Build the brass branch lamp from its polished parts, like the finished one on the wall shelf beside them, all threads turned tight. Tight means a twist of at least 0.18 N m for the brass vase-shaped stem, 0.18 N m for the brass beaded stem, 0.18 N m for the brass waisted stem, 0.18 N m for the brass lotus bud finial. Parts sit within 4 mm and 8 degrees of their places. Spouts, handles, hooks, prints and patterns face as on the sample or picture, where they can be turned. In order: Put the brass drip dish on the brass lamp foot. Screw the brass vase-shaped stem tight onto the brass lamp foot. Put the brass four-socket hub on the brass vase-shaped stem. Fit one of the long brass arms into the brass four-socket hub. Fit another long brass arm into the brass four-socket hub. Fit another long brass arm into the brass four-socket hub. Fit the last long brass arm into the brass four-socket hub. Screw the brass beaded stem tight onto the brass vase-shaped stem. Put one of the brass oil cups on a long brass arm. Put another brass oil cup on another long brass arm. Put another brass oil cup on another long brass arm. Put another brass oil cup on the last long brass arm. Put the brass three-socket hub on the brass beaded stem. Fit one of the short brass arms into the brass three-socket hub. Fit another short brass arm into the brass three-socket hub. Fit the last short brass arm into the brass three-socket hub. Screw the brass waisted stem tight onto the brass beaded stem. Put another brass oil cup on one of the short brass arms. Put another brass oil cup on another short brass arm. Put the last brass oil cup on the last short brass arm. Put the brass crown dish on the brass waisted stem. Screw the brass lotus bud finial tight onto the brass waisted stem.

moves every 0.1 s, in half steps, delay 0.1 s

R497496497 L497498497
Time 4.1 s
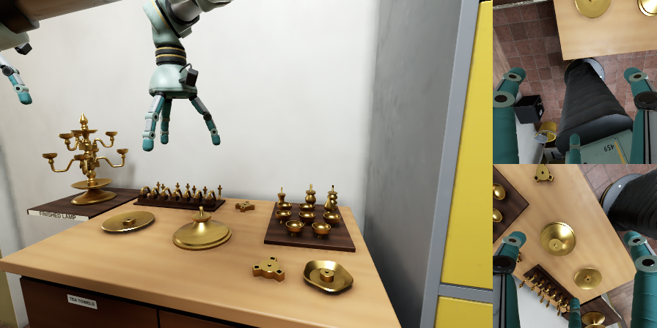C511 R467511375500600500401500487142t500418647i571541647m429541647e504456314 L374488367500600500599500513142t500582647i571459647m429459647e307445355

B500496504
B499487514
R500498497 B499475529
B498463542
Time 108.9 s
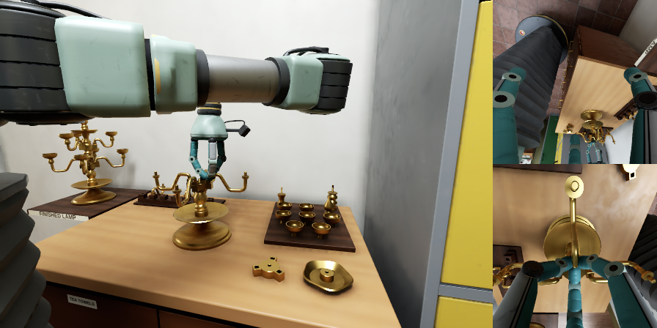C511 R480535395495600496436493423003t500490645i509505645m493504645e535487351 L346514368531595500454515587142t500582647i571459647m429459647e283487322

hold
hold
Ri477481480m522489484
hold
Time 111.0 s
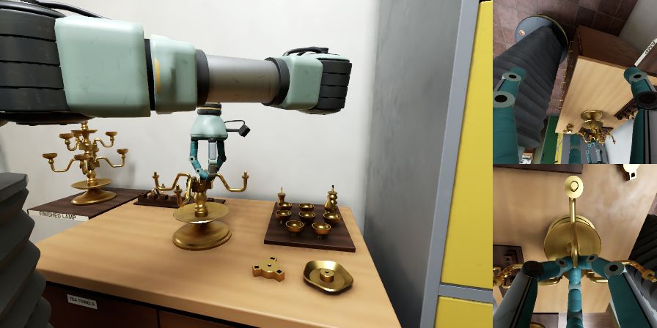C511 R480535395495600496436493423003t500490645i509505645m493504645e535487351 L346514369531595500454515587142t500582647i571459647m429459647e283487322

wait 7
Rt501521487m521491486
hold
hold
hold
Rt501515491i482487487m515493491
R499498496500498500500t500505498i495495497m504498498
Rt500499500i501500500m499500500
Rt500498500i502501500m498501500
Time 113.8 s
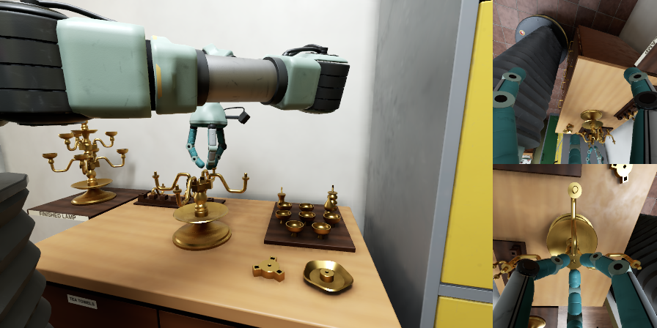C511 R480527395495600496437493423018t500483646i515508647m485508646e534486353 L346514369531595500454515587142t500582647i571459647m429459647e283487322

B479475515
R510498493 B472466520
R519500494501502501500 B471465520
B477471515
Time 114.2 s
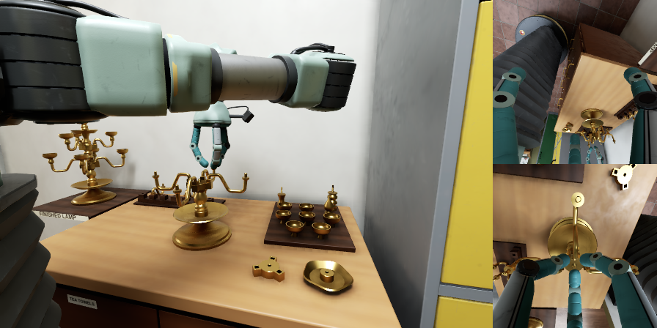C511 R484527395496600495439494421018t500483646i515508647m485508646e542486354 L351514364532595501451516586142t500582647i571459647m429459647e292487315

B487484508
hold
hold
hold
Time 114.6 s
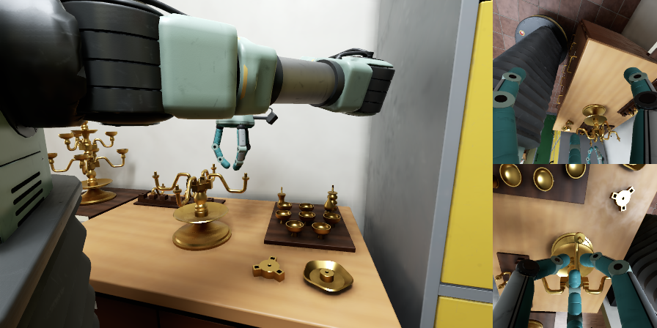C511 R495528394494600496441493420018t500483646i515508647m485508646e550486357 L363513359530595502449515585142t500582647i571459647m429459647e301487309

L502496496500500500500
hold
hold
hold
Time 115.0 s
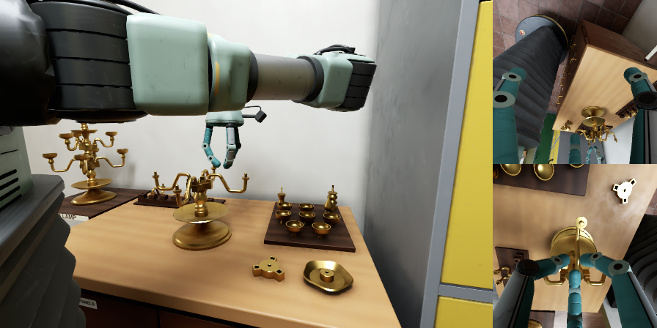C511 R491527395496600496441494420018t500483646i515508647m485508646e549486356 L359514360531595501449516584142t500582647i571459647m429459647e301486310

hold
hold
hold
hold
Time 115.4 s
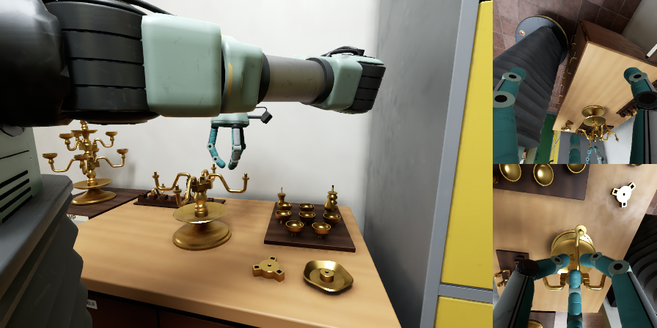C511 R493527395495600496441493420018t500483646i515508647m485508646e549486356 L361513360531595501449515584142t500582647i571459647m429459647e301486310

hold
hold
R508496500500494500500t500497500i503502500m497502500
R517496506500484500500t500488500i510506500m490506500
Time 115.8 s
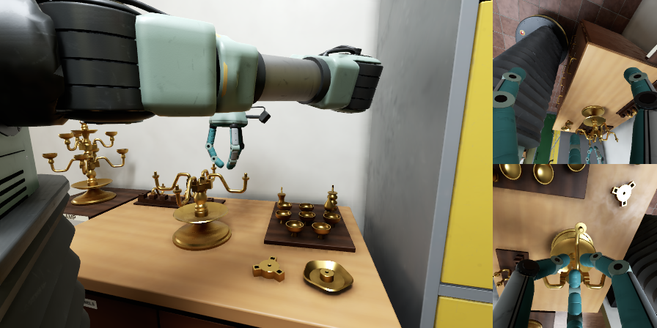C511 R492527394495600496441494420018t500483646i515508647m485508646e550486356 L360513360531595501449515584142t500582647i571459647m429459647e301486310

R545498519503460500500
R575502531504434502500
R609510544507408502500
R631518551507390502500
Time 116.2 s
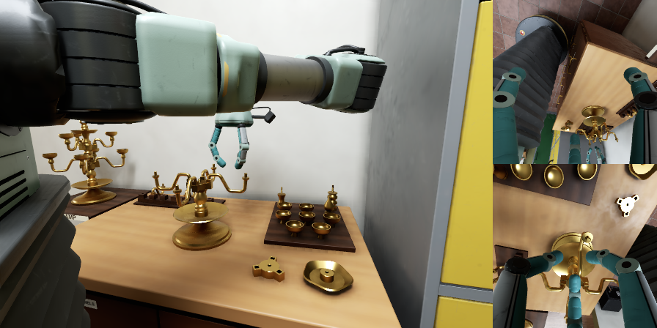C511 R497527397496600495454494412039t500472646i524514647m476513646e551486354 L360514360531595501449516584142t500582647i571459647m429459647e301486310

R645526557507380502500
R649532561507374502500
R649534561507372502500e505478482
R649536561508370500500
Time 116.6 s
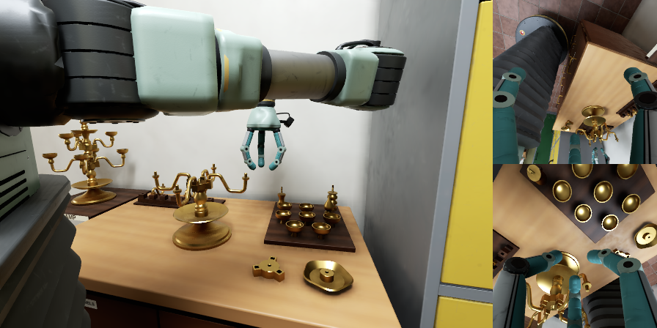C511 R517531405496600496509496400041t500471646i525514647m475514646e554486347 L361513360531595501449515584142t500582647i571459647m429459647e301486310

R650536560508370500500
R650536560507372499500
R648536560507374499500
R641536558506378497500
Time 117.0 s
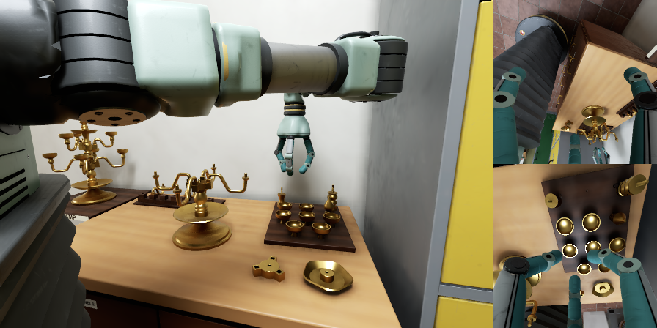C511 R540537415497600497568500427041t500471646i525514647m475514646e554483347 L360513360531595501449515584142t500582647i571459647m429459647e301486310

R634536556506384497500
R624534552506392497500
R609534544504406499500
R588532533503422497500
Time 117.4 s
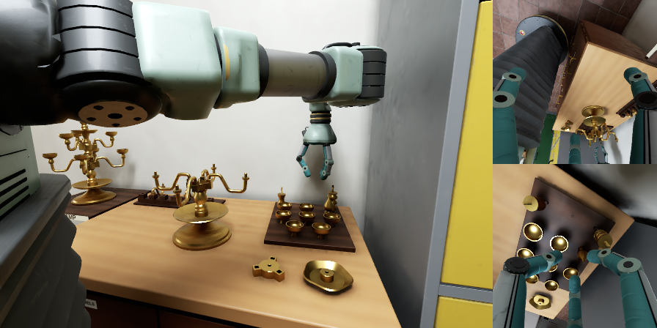C511 R561542424499600499598501478041t500471646i525514647m475514646e550485355 L360513360531595501449515584142t500582647i571459647m429459647e301486310

R557526521501444499500 L499498496
R532516511501466499500
hold
hold
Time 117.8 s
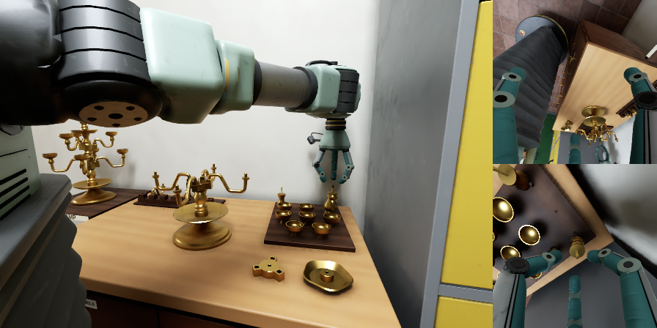C511 R572547429499600499599501513041t500471646i525514647m475514646e544489364 L360514360531595501449515584142t500582647i571459647m429459647e301486310

hold
R499498496
hold
hold
R496502496
